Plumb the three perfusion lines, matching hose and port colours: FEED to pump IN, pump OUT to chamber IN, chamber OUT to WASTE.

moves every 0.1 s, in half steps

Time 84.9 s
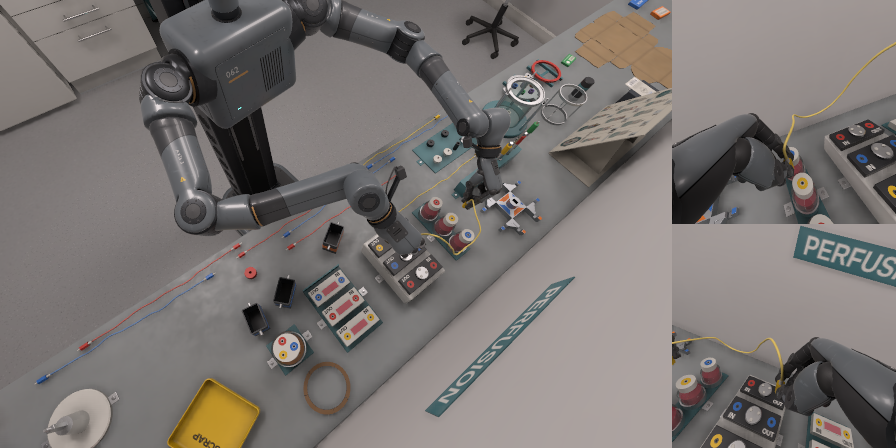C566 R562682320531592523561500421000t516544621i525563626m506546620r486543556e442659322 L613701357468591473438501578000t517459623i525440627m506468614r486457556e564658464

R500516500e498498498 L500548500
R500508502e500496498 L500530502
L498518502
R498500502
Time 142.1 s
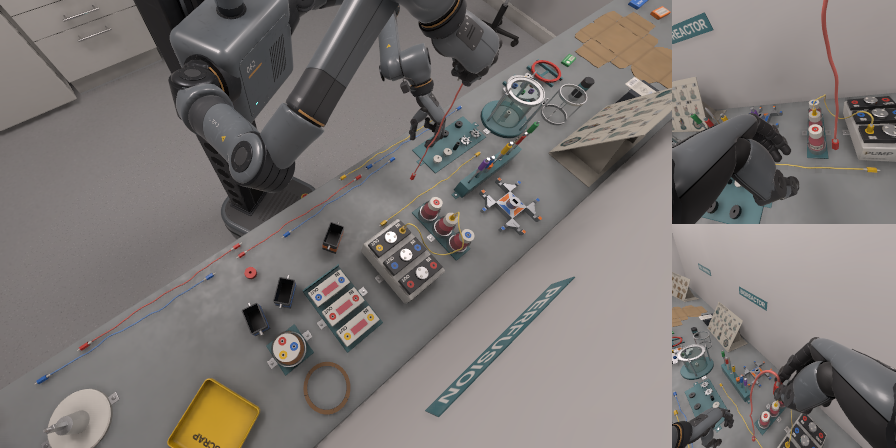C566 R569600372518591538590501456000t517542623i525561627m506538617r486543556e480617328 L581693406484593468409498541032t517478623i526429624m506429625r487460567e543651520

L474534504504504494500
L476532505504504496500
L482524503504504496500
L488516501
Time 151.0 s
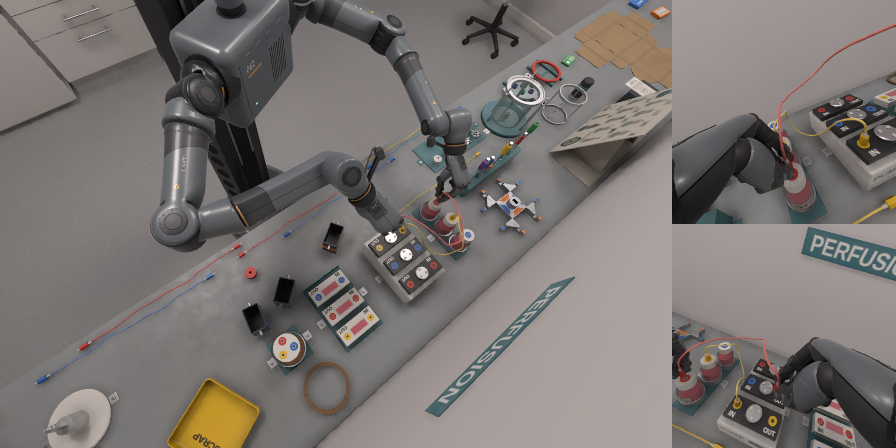C566 R551685334530593524562500421000t517542623i525562627m506538617r486543556e435651311 L599712368474593473439506579000t516461623i524442626m506459621r486457557e552662478

L500514502
L498516502
L498520502
L498526504
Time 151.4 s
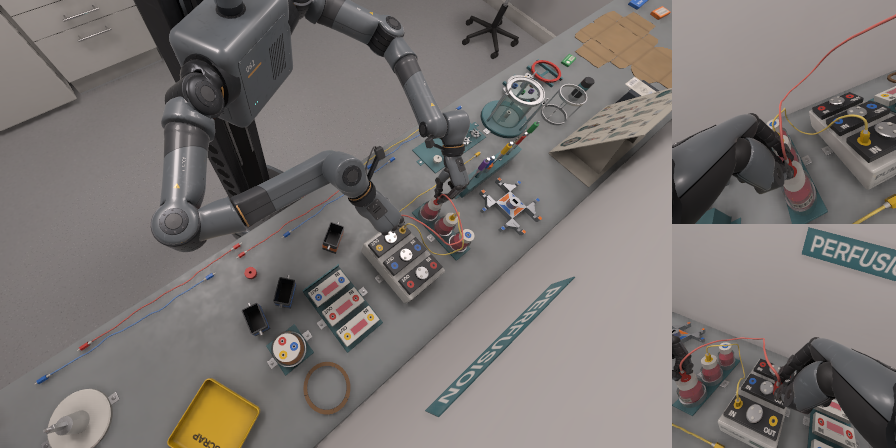C566 R551684334530593524562500421000t517542623i525562627m506538617r486543556e436651311 L599714368475593473439507579000t516461623i524442626m506459621r486457557e552663478

L498530504
L500534504t511456472i497538478
L500536504
Lt509453468i497534483
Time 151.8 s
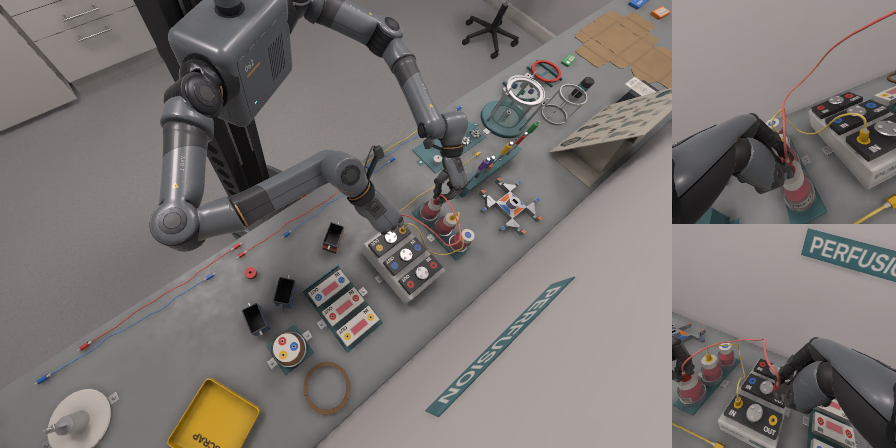C566 R551684334530593523562500421000t517542623i525562627m506538617r486543556e436651311 L599715368476593472439508579000t517461623i525441626m506461619r486457557e551664478

hold
R504502496
Lt508458470i497538481m500509492
hold
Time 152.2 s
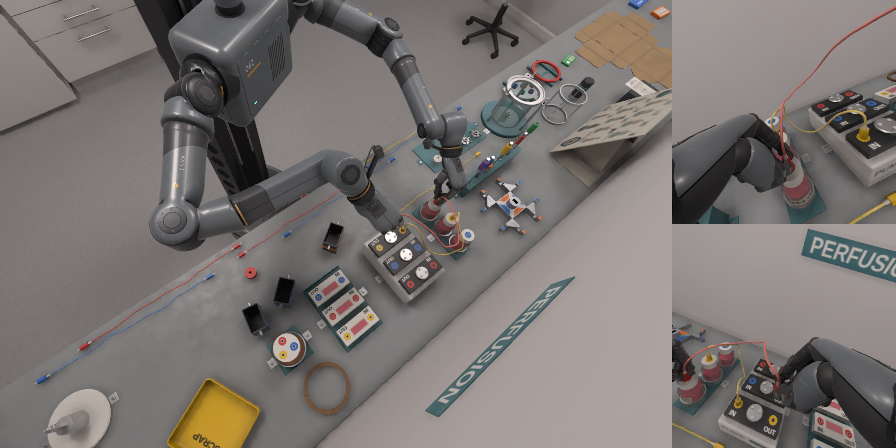C566 R551684334530593523562500421000t517542623i525562627m506538617r486543556e436651311 L599716368476593472439508579000t517456621i525437627m506465617r486457557e551665478

R504504496
L500516500
L500508500
L500500498
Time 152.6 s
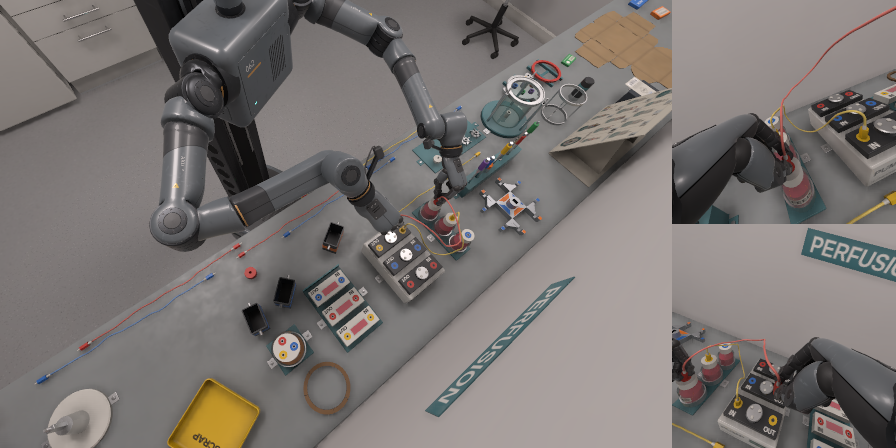C566 R551684334530593524562500421000t517542623i525562627m506538617r486543556e436651311 L598716368475593473439507579000t517456621i525437627m506465617r486457557e551664479

L500494500
L500494500
hold
R500498502 L500494500
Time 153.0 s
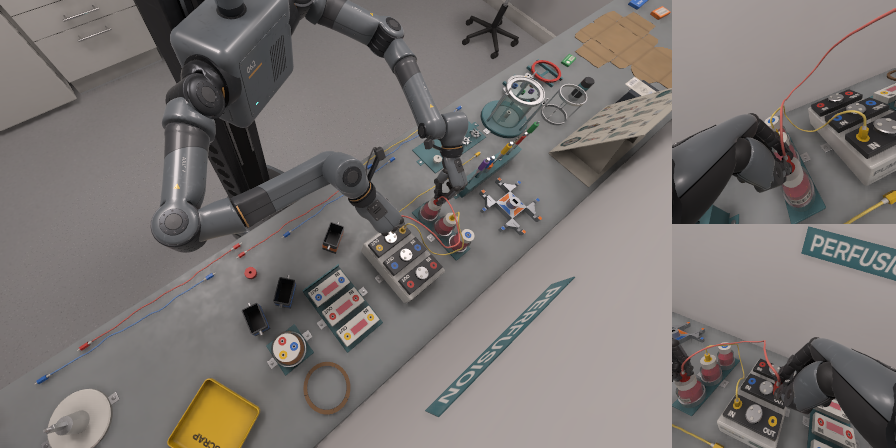C566 R551685333529593524562500421000t517542623i525562627m506538617r486543556e435651311 L598716368475593474439506579000t516456621i525437627m506465616r486457557e551664479

hold
hold
Lt509460473i497536483m500509493
Lt504479490i498519494m500504497
Lt500501500i500501500m500500501
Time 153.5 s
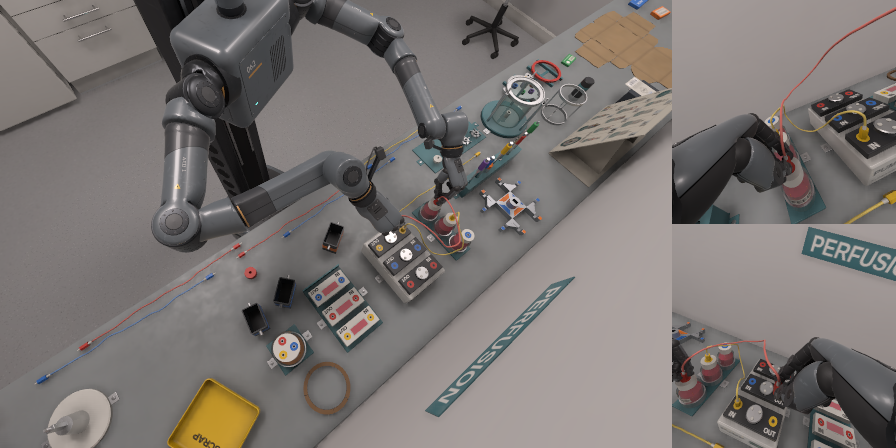C566 R551684334529593524562500421000t517542623i525562627m506538617r486543556e436651311 L599715368475593474439506579000t516456621i525437627m506465616r486457557e551664479

Li500499500m500499500
Lt499501500i500499500m500498500
Lt498501499i500499499m500497499
Lt498503499i500498499m500496500
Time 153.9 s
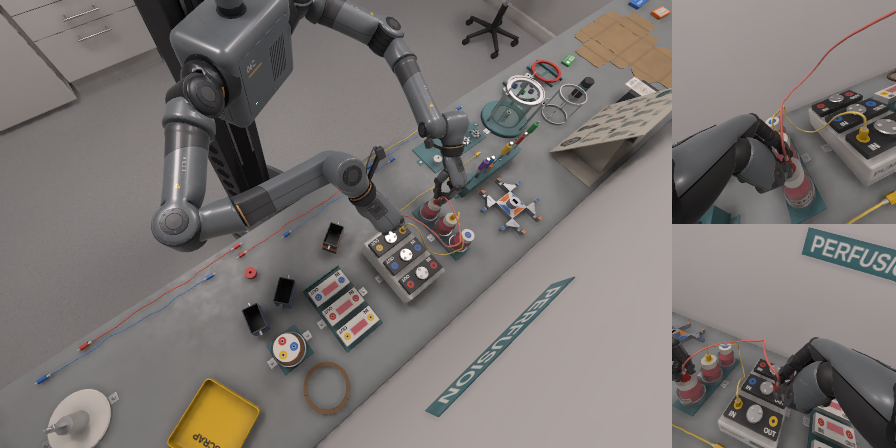C566 R551684334530593524562500421000t517542623i525562627m506538617r486543556e436651311 L599715368475593474439506579000t518458621i525434628m506464616r486457557e551664479

Lt498511501i500497498m500481505r500502504
Lt499518503i501494497m500476507r500501505
R498500498 Lt499520503i501494497m500473507r500501505
Li500496499m500480505r500501505
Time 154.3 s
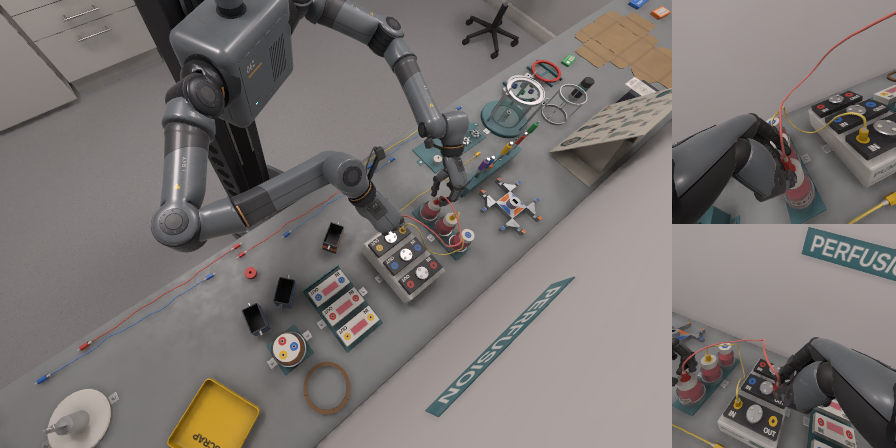C566 R551684334530593524562500421000t517542623i525562627m506538617r486543556e436651311 L599715368475593473439506579021t517473623i526429624m506442622r487458561e552664479

R500500500 Lt500505500i500499500m500486502r500501505
Lm500492501r500501504
Li500501500m500497500
R500500502 Li500501500
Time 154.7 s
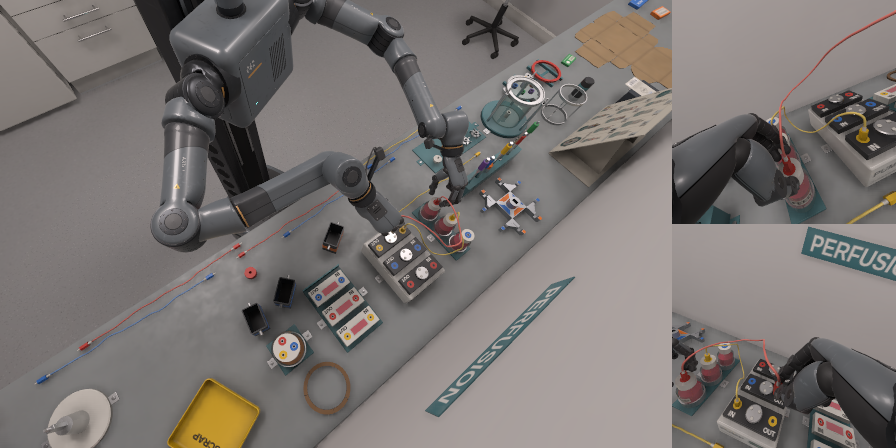C566 R551685333530593524562500421000t517542623i525562627m506538617r486543556e436651311 L598715368475593473439506579033t517478623i526428624m506428624r487460566e552664479

R502500502 L500500502
R504498498
R517500491 L502498502
R533500482502500498500 L504494502
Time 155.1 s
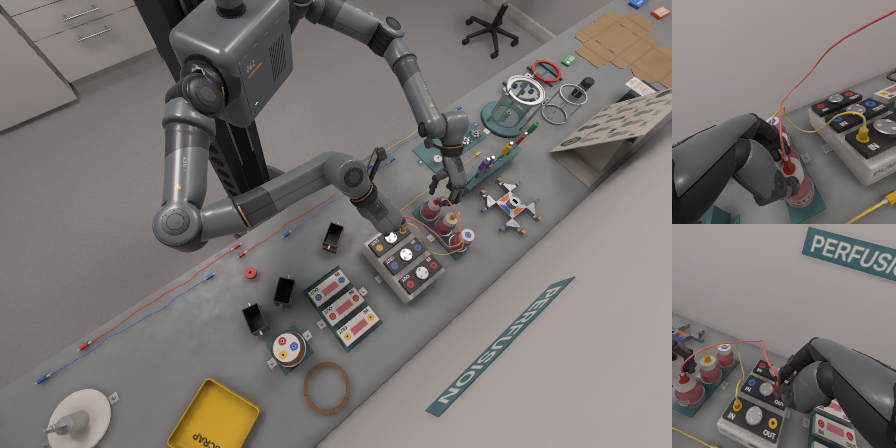C566 R553685333530593524562500421000t517542623i525562627m506538617r486543556e437652311 L598715368475593474439506579033t517478623i526429624m506428624r487460566e552664479

R554502469 L510490507
R573504460502500498500 L515484511
R585504455502500498500 L519474515
R589502451502500496500 L523466519
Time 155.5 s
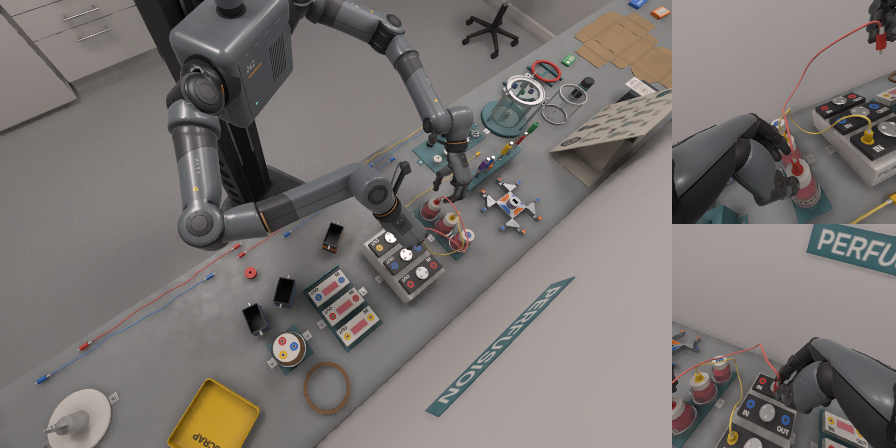C566 R568685325530592526562501422000t517542623i525562627m506538617r486543556e449655313 L602711371475593473439506579033t517478623i526429624m506428624r487460566e552662480

R583508453e567506520 L527456518
R575518458502500496500e563504522 L531448512
R558536465e547510521 L534444498502500502500
R538558474500502498500 L537444484504500504500
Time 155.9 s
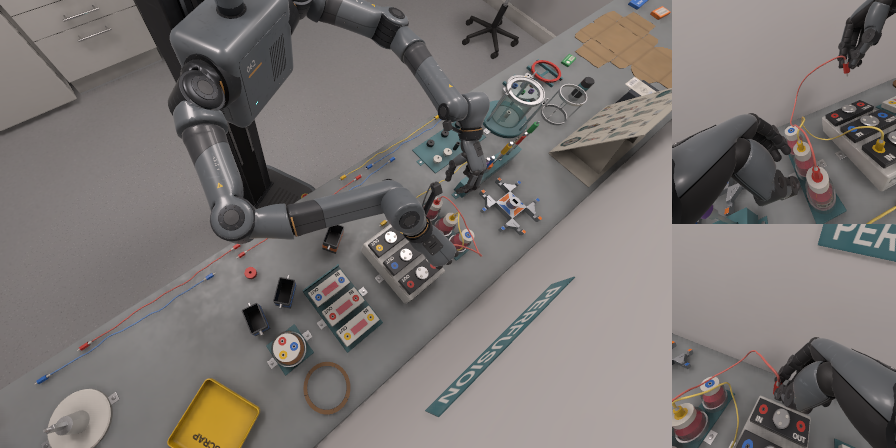C566 R584690316532591527562502422000t517542623i525562627m506538617r486543556e462657318 L608700373475593474439505579033t517478623i526429624m506428624r487460566e554657478

R521576485 L540442472504500504500
R508586492 L540442466504500504500
R500578498 L534448466504500502500
R498562500 L528458474
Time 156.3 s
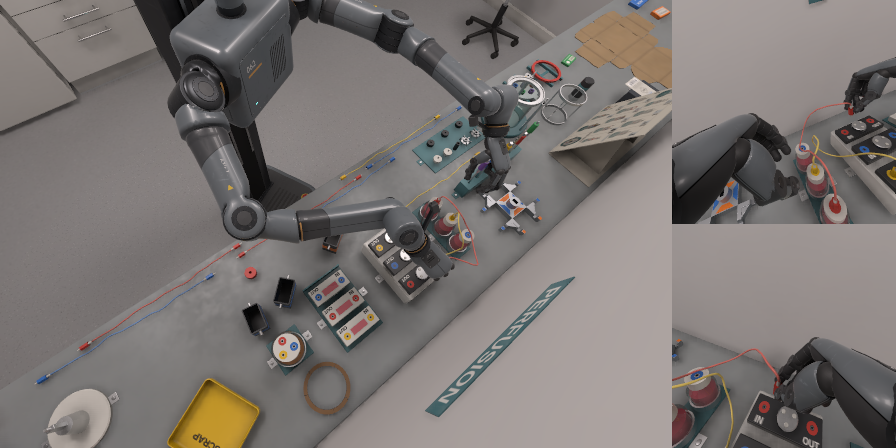C566 R587707313532591527562502421000t517542623i525562627m506538617r486543556e464664321 L617688366471593476439501579033t517478623i526429624m506428624r487460566e553647461

R500540502 L519472483502498502500
R500524502 L510484495
R502512504 L504494500
hold
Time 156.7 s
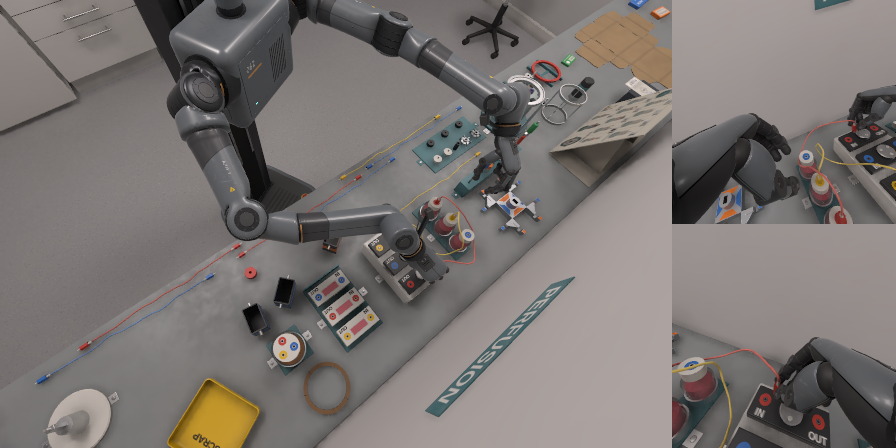C566 R587713314533591527562501421000t517542623i525562627m506538617r486543556e465667323 L619684364470593477439500579033t517478623i526429624m506428624r487460566e550642452

hold
hold
hold
hold
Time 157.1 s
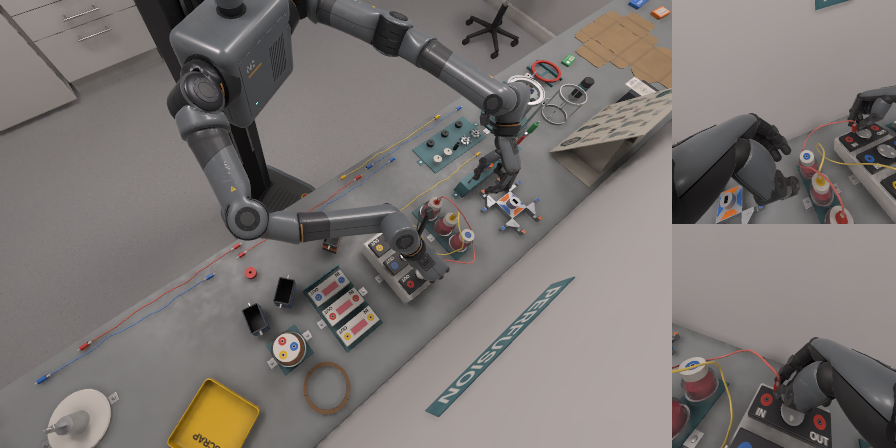C566 R587713314533591527562501421000t517542623i525562627m506538617r486543556e465667323 L619684364470593477438500579033t517478623i526429624m506428624r487460566e550642452

hold
R496498498 L500500500
hold
L498498498
hold
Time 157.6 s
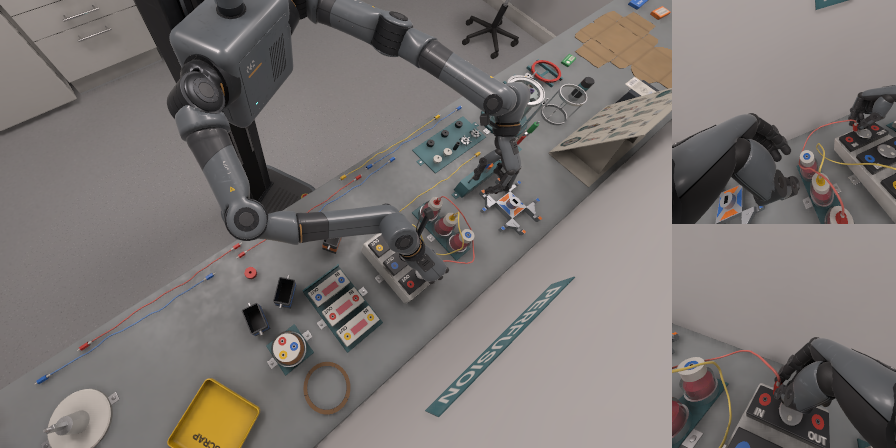C566 R587713313533591527562501421000t517542623i525562627m506538617r486543556e464667322 L619684364470593477438500579033t517478623i526429624m506428624r487460566e550642451

hold
R504506504500500496500
R508514508501500490500
R507520512501500486500
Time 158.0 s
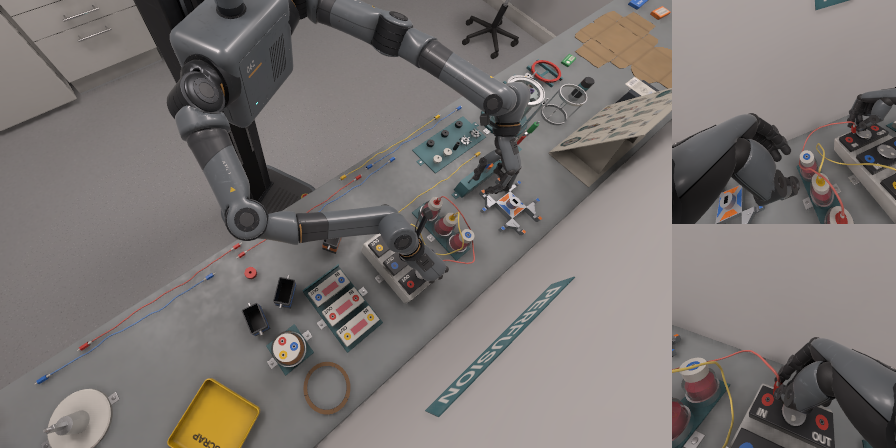C566 R588715314536589527562499421000t517542623i525562627m506538617r486543556e464669323 L619684364470593477438500579033t517478623i526429624m506428624r487460566e550642451

R507520514501500486500e492518506
R505518510501500490500
R504512504500500494500
R502512502
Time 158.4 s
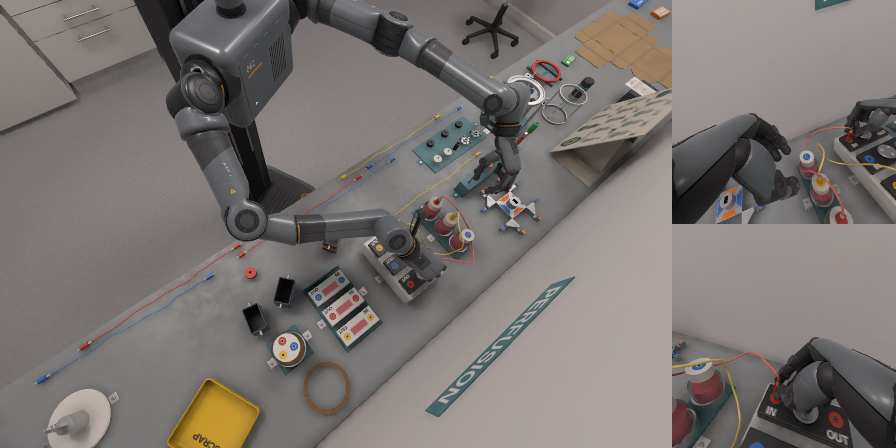C566 R589718317542586528561495421000t517542623i525562627m506538617r486543556e463672324 L619684364470593477438500579033t517478623i526429624m506428624r487460566e550642451

R500514502
R500516502 L500500502
R498518502t506540475
R498526502
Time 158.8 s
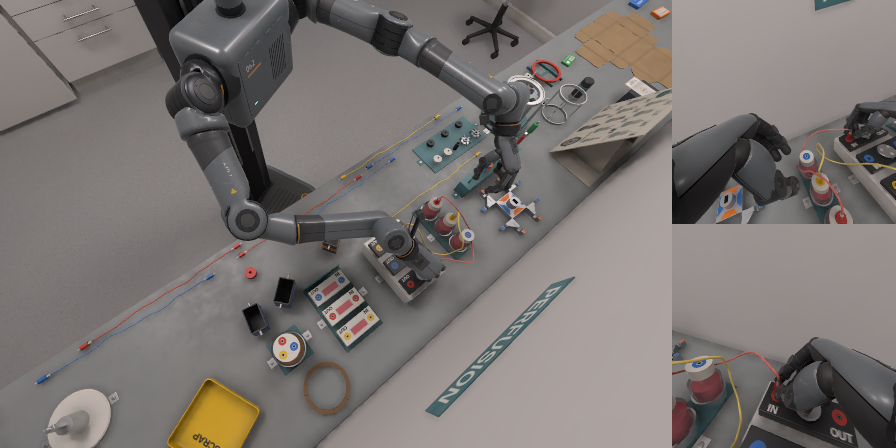C566 R589720317543586527561494421000t517542623i525562627m506538617r486543556e463673325 L619684364470593477438500579033t517478623i526429624m506428624r487460566e550642452

R498532502
R498536502
R498536502
R500536502t509546467i497463482
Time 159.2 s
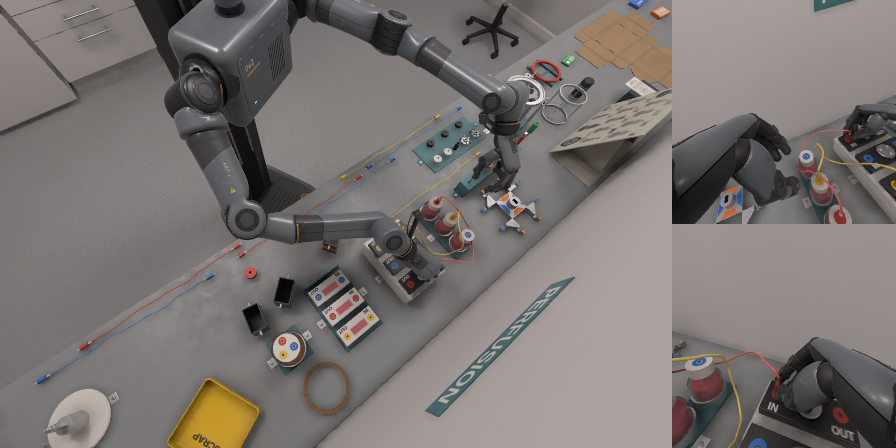C566 R589721317545585527561493421000t517543623i525562627m506538617r486543556e463674326 L618684364471593477438500579033t517478623i526429624m506428624r487460566e550642452

hold
hold
Rt509542469
hold
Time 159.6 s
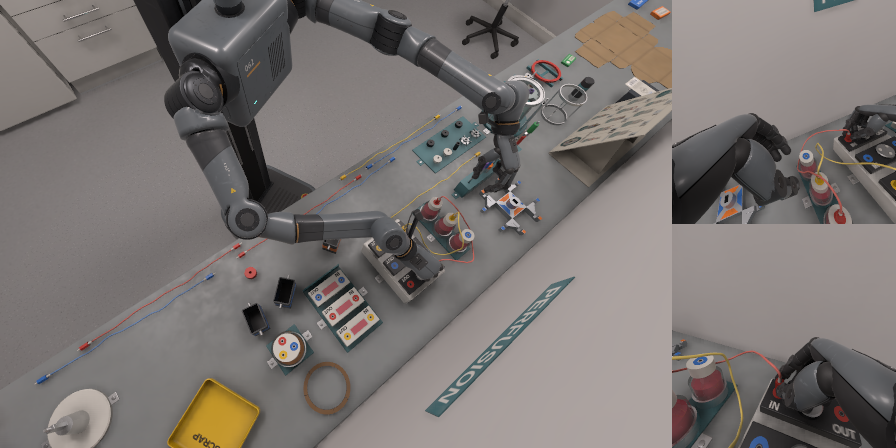C566 R589722317544585527561493421000t517546621i525565628m506539617r486543556e463675326 L618684364471593477438500579033t517478623i526429624m506428624r487460566e550642452

R498532498
R496534498
R496538498
R498540498t508539471
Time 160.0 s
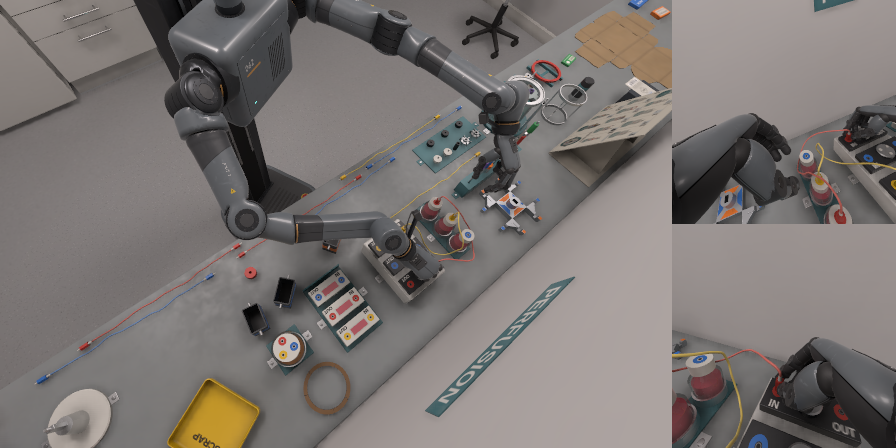C566 R589722317545585527561493421000t517548620i525566628m506538616r486543556e462675326 L618684364470593477438500579033t517478623i526429624m506428624r487460566e550642452

R498540498 L504504494
L506506494
hold
hold
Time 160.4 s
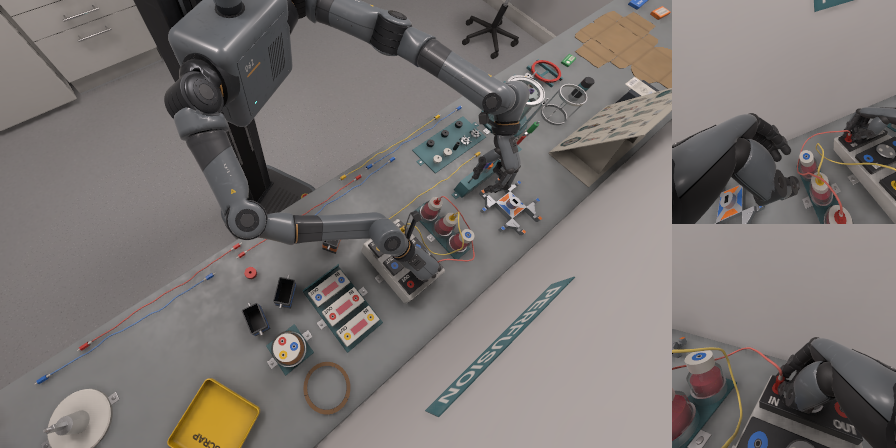C566 R589724317545585527561493421000t516549620i525566628m506538616r486543556e462676326 L618684364470593477438500579033t517478623i526429624m506428624r487460566e550642451

hold
R500520498
R500512498
R500504500
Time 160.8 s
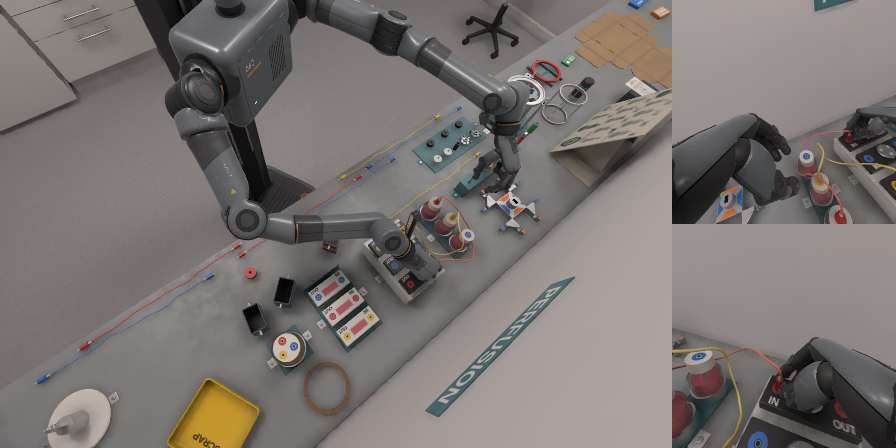C566 R589723317544586527561494421000t516549620i525566628m506538616r486543556e462675326 L619684364470593477438500579033t517478623i526429624m506428624r487460566e550642451

R500498500
R500498500
hold
hold
hold
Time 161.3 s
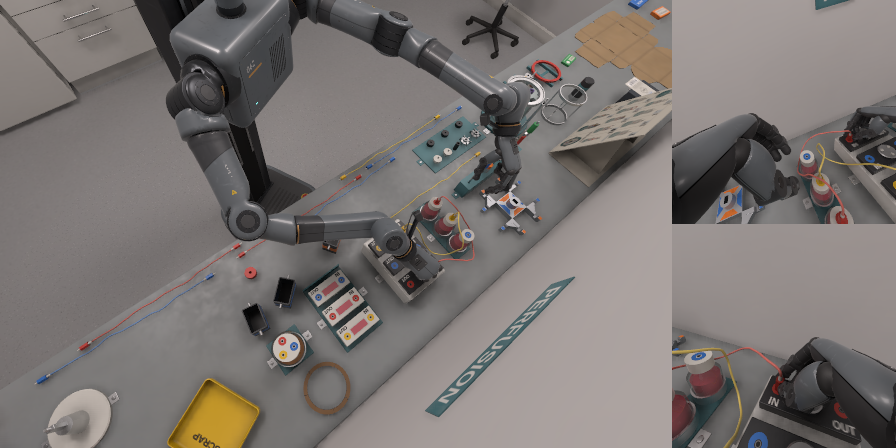C566 R589723317543586528561495421000t516549620i525566628m506538616r486543556e462675326 L619684364470593477438500579033t517478623i526429624m506428624r487460566e550642451

Rt507530481i497467488m500494496 L496498508500498498500
Rt502511495i499488498m500498499 L489496521502494498500
Rt500499500i500501500m500501500 L477494543502490498500e528516602
Rt499499500 L468490558502486498500e523508620
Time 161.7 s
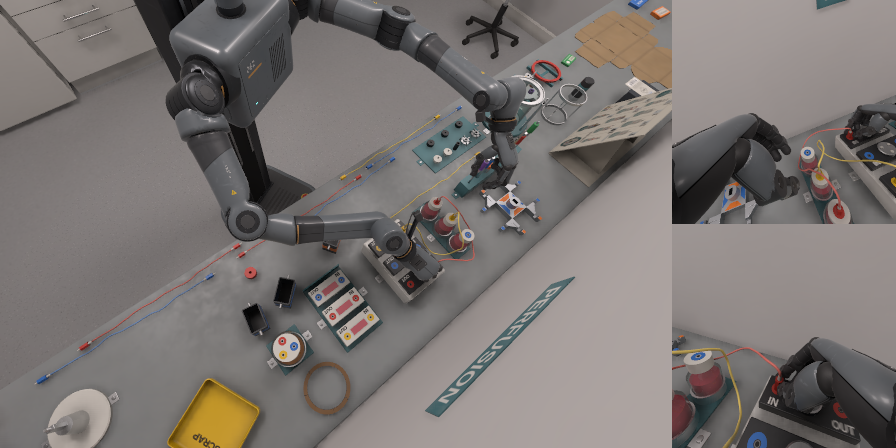C566 R588723317543586528561495421000t517548620i525568628m506539617r486543556e462675326 L617683368473593477435500576033t517478623i526429624m506428624r487460566e554645465

R500496500t499498499i500501499m500502500 L459488574504482498500e513502625
R496490498i500501499m500503500 L453484581504480498500e501496624
R488482493t498494501i500502499m500510503r500499502 L449484585504478498500e489490620
R481474487t499484503i500502497m500520506r500498505 L447482587504478498500
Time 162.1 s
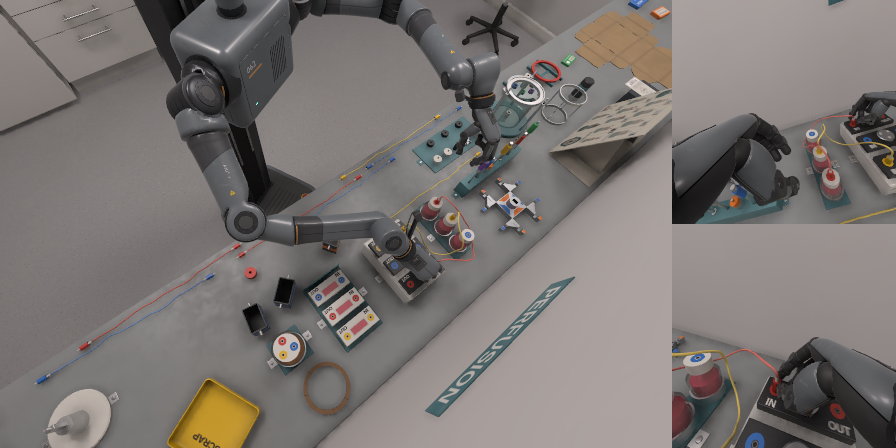C566 R588721317543586528561495421000t518548619i526570627m506541616r486543556e461674324 L608680386479595476424500564033t517478623i526429624m506428624r487460566e555644493

R473460480t499476504i500504497m500526508r500497506e473476474 L447482587504480496500
R469448476i500502498m500525507r500498507e468468470 L449480583504480496500
R471434478t500487501r500499505e470464472 L455482575506480498500
R477422485t499495501i500499500r500500504e475460474 L462484568506482498500
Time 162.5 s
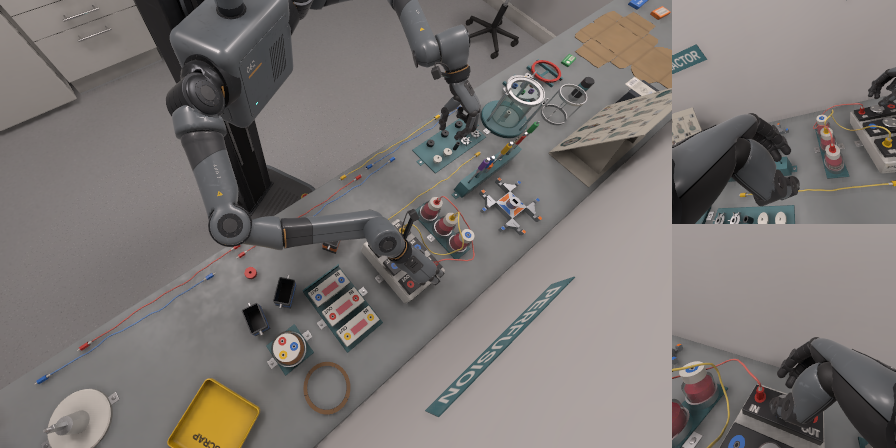C566 R581710312543586527561495421029t517525623i526573625m506568624r487540564e454668319 L597677405486596476414500551033t517478623i526429624m506428624r487460566e548640513

R482418495500498500500m500503501e481458477 L471488550504488498500
R484418507498494502500i500499500 L482492535502492500500
R475428521494488508500i500499500m500501500 L493494518
R464438534491482510500
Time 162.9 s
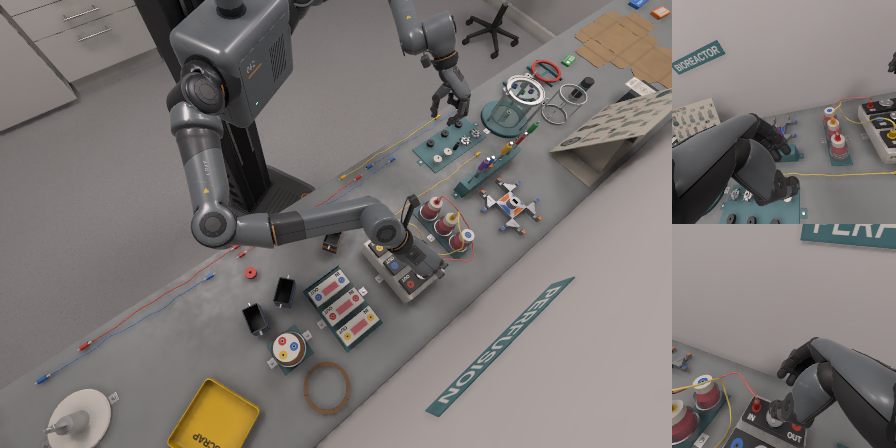C566 R577693313540588527565494424032t516523624i526572625m506571625r487540566e450659314 L593675413489597477411500545033t517478623i526429624m506428624r487460566e544636521

R455448543491476511500 L500500500500500500500
R447456551491472513500
R442460557489470515500
R442462557489470515500
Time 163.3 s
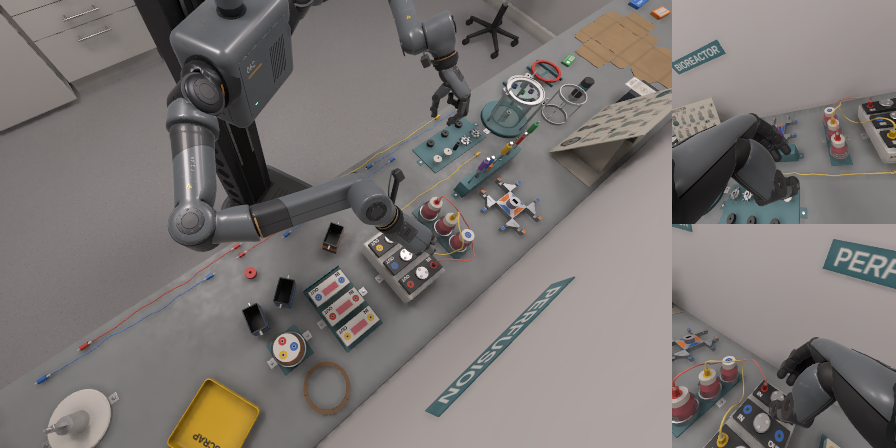C566 R565682324526593527579495439032t516523624i526571625m506571624r487540566e443650311 L593675413489597477411500545033t517478623i526429624m506428624r487460566e544636521

R451466551489474513500e476456493
R457470544491476511500e482460495
R468478532493482510500e488474497 L500500500
R481486519496490508500e498490500
